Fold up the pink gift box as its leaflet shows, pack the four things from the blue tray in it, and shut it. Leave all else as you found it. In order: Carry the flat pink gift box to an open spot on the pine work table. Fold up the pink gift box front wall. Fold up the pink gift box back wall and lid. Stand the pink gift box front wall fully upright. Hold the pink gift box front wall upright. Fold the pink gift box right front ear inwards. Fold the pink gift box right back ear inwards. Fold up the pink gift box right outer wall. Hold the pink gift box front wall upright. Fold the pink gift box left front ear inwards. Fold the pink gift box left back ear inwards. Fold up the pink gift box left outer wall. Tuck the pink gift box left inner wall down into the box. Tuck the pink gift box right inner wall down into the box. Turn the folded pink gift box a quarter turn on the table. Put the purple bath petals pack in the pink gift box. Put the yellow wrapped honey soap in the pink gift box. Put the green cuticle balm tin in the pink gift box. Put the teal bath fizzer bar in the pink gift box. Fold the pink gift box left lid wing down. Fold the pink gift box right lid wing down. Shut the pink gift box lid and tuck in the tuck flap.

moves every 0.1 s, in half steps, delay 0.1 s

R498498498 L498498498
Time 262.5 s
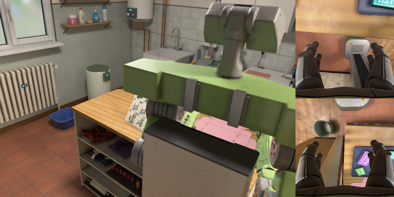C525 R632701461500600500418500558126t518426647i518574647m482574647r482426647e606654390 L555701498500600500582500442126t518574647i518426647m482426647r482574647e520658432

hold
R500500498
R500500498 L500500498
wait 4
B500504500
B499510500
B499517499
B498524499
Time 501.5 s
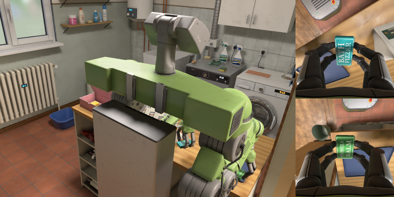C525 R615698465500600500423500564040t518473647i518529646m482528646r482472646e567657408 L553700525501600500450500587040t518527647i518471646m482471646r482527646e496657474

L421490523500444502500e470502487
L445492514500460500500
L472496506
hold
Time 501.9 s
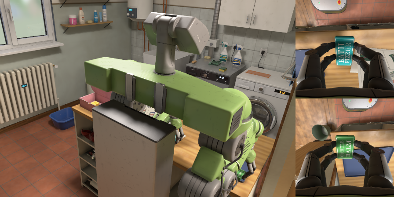C525 R615698465500600500423500564040t518473647i518529646m482528646r482472646e568657408 L539698529501600500423501564040t518527647i518471646m482471646r482527646e492658472

L498500498500500502500
L500500498
hold
hold
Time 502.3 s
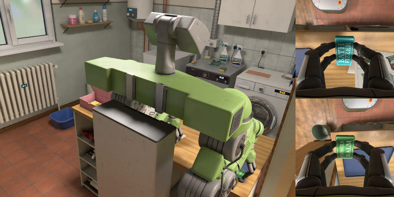C525 R616698465500600500423500564040t518473647i518529646m482528646r482472646e568657408 L539699529500600500423500564040t518527647i518471646m482471646r482527646e492657472

B500501500
B500504500
B500508500
B499513500
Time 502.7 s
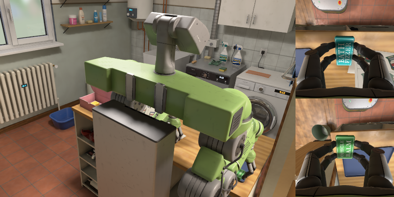C525 R615698465500600500423500564040t518473647i518529646m482528646r482472646e567657409 L539698529500600500423500564040t518527647i518471646m482471646r482527646e491657472

B499517500
B499522500
B499526500
B499530500
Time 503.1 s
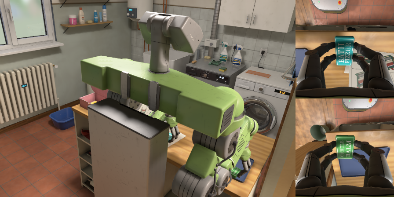C525 R610698469500600500423500564040t518473647i518529646m482528646r482472646e562657413 L534698533500600500423500564040t518527647i518471646m482471646r482527646e486657476

B498534500
B498538500
B498542500
B498545501
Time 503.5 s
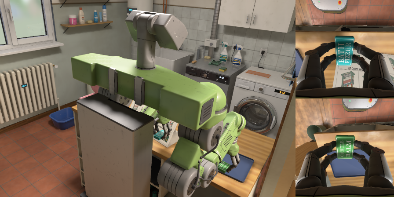C525 R597699479500600500423500564040t518473647i518529646m482528646r482472646e547657424 L521698543500600500423500564040t518527647i518471646m482471646r482527646e471657487

B498548501
B498552500
B498555500
B497558500
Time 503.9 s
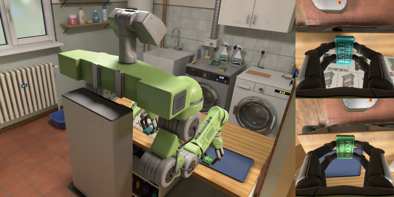C525 R581699492500600500423500564040t518473647i518529646m482528646r482472646e530657437 L504698555500600500423500564040t518527647i518471646m482471646r482527646e454657500

B497560500
B497562500
B497565501
B497567501
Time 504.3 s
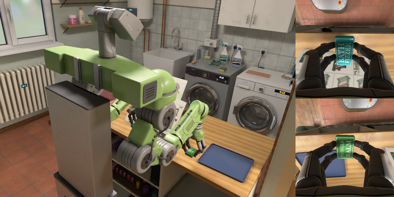C525 R560698507500600500423500564040t518473647i518529646m482528646r482472646e510657452 L484698571500600500423500564040t518527647i518471646m482471646r482527646e434657516

B497569500
B497570500
B497571500
B497572500
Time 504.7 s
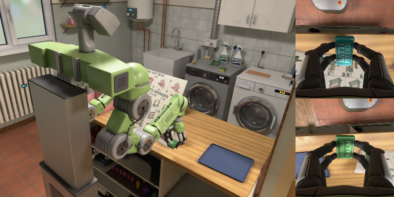C525 R540698522500600500423500564040t518473647i518529646m482528646r482472646e492657465 L464699586500600500423500564040t518527647i518471646m482471646r482527646e416657529

B497572500
B496573501
B496573501
B497573500
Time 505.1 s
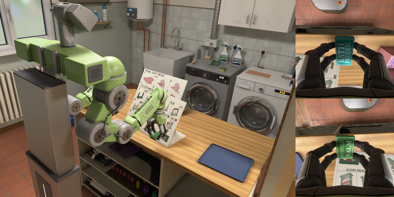C525 R513699543500600500423500564040t518473647i518529646m482528646r482472646e462657488 L436699606500600500423500564040t518527647i518471646m482471646r482527646e386657552

B497572500
B497571500
B497570501
B497569500
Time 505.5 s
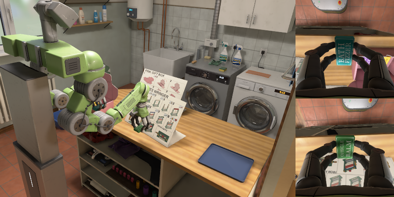C525 R489698561500600500423500564040t518473647i518529646m482528646r482472646e438657506 L412699625500600500423500564040t518527647i518471646m482471646r482527646e362657570

B497568500
B497565500
B497563501
B497561501
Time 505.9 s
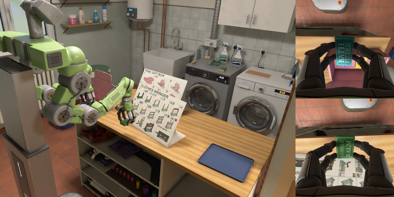C525 R469698576500600500423500564040t518473647i518529646m482528646r482472646e421657519 L392699639500600500423500564040t518527647i518471646m482471646r482527646e346657582

B497559500
B497556500
B498553500
B498550500
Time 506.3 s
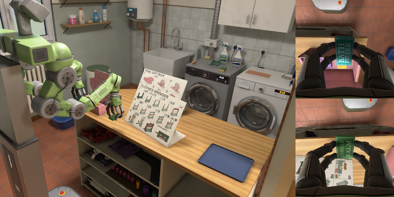C525 R449698591500600500423500564040t518473647i518529646m482528646r482472646e402657534 L372699654500600500423500564040t518527647i518471646m482471646r482527646e326657597

B498546500
B498542500
B498539500
B498535500
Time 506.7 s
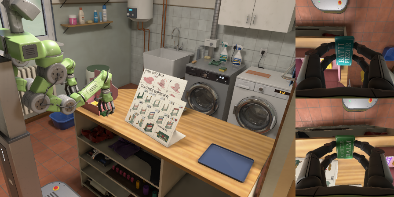C525 R432698604500600500423500564040t518473647i518529646m482528646r482472646e383657548 L355699667500600500423500564040t518527647i518471646m482471646r482527646e307657611

B499531500
B499527501
B499523500
B499518500
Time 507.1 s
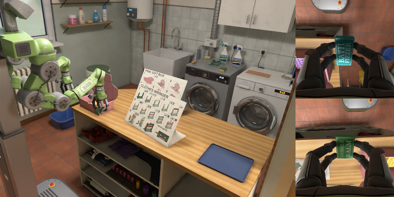C525 R422698611500600500423500564040t518473647i518529646m482528646r482472646e375657553 L346699674500600500423500564040t518527647i518471646m482471646r482527646e299657617

B500514500
B499510500
hold
hold
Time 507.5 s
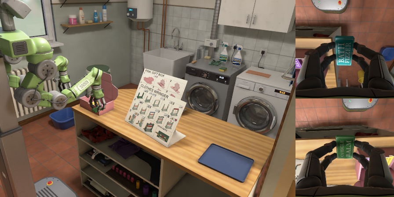C525 R417698615500600500423500564040t518473647i518529646m482528646r482472646e370657557 L340699678500600500423500564040t518527647i518471646m482471646r482527646e294657621

hold
hold
hold
hold
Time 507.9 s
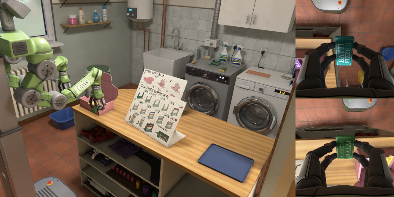C525 R418698614500600500423500564040t518473647i518529646m482528646r482472646e370657557 L341698677500600500423500564040t518527647i518471646m482471646r482527646e294657620

hold
hold
hold
hold
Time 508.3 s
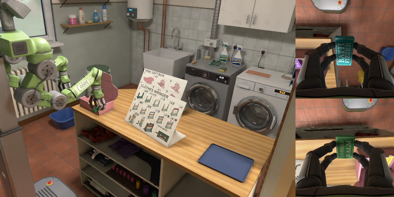C525 R417698614500600500423500564040t518473647i518529646m482528646r482472646e370657557 L341699678500600500423500564040t518527647i518471646m482471646r482527646e294657620

R496498526
R491498555
R486498587500498500500e528496558
R484500605e531498573 Le502500500
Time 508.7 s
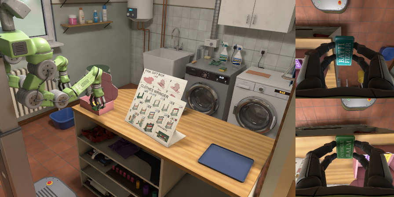C525 R416698625500600500423500563040t518473647i518529646m482528646r482472646e373656564 L341698678500600500423500564040t518527647i518471646m482471646r482527646e294658621

R484498617
R483498621502498500500
R482500623
R482508615502498498500
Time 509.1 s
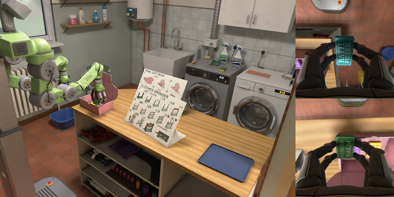C525 R413699647500600499422500562040t518473647i518529646m482528646r482472646e378654578 L341699678500600500423500564040t518527647i518471646m482471646r482527646e294657620

R487534583
R492562543
R497570514
R500562500i500486496r500512497
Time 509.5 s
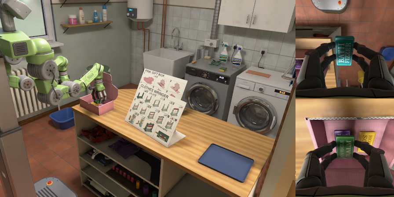C525 R411709662500600499421501562040t518473647i518529646m482528646r482472646e381655592 L341699678500600500423500564040t518527647i518471646m482471646r482527646e294657620

R501548496
R501536496t500507498i500489497m500490497r500509498
R500518498t500502499i500496499m500497499r500503499
Rt500499500i500501500m500501500r500499500
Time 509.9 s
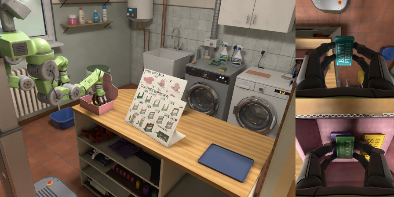C525 R411717662500600500421501562040t518473647i518529646m482528646r482471646e381658591 L341699678500600500423500564040t518527647i518471646m482471646r482527646e294657620

R498500498t500499500i500501500m500501500r500499500
Rt500499500i500502500m500502500r500498500
Rt500498500i500502500m500502500r500498500
Rt500493500i500506500m500505500r500494500
Rt500491500m500506500r500492500
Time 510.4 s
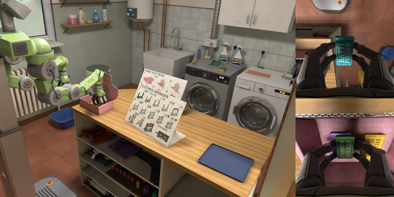C525 R411717662500600500421500562048t518469646i518533646m482532646r482468646e380658591 L341699678500600500423500564040t518527647i518471646m482471646r482527646e294657620

Rt500491500i500503500r500491500
Rt500497500
Rt500501500r500495501
Rr500501500
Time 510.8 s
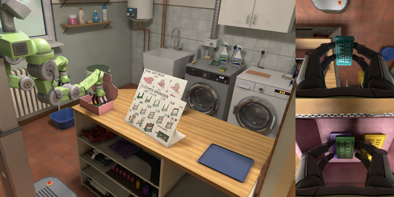C525 R411717662500600500421500562057t518463647i518536646m482536646r482460647e380659591 L341699678500600500423500564040t518527647i518471646m482471646r482527646e294657620

Rr500503500
hold
R498496498 L505498497
R498482498 L530498496
R498464498r500501500 L559498493
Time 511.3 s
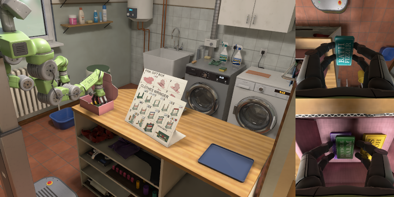C525 R411717662500600500421500562057t518463647i518536646m482536646r482462646e380658591 L341699678500600500423500564040t518527647i518471646m482471646r482527646e294657620

R500440498 L592498490500498500500
R503420497502496502500t500502500i500499500m500499500r500502500 L615498489
R515406487505484503500t500503500i500495500m500495500r500505500 L628498488500498498500
R527404473509468504500t500502500i500498500m500498500r500502500 L632496487502498498500
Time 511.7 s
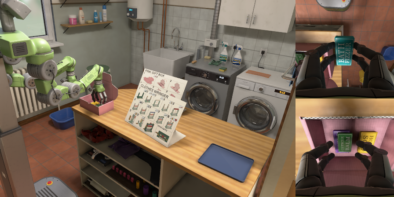C525 R411706662500600501421500561056t518464647i518536646m482536646r482463646e381654591 L358699676499600499422500563040t518527647i518471646m482471646r482527646e303655627

R539410462513454507500t500502500i500498500m500498500r500502500 L635496485502498498500
R545420457517446508500t500506499i500493499m500493499r500507499 L631500485500498498500
R549428456519444508500t500504500i500496500m500496500r500504500 L605524489
R551428456519442508500t500503500i500495500m500495500r500505500 L574550492501498496500
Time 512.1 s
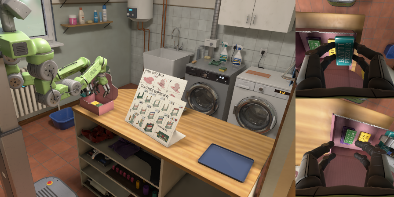C525 R418688656495599509407492535048t518468646i518532646m482532646r482468646e384648586 L386699674499600500421499562040t518527647i518471646m482471646r482527646e322650634

R550432462517440506500i500500501m500500501r500501501e538454486 L536566496
R547438472518436504500t500502500i500498500m500498500r500502500e541444493 L508566500e504536501
R545448484518434502500t500506499i500493499m500493499r500508499e542446503 L496554501e496534499
R546458494517434498500t500500501i500499500m500499500r500501500e547454511 L494540501t500492498i500511498m500510498r500491498
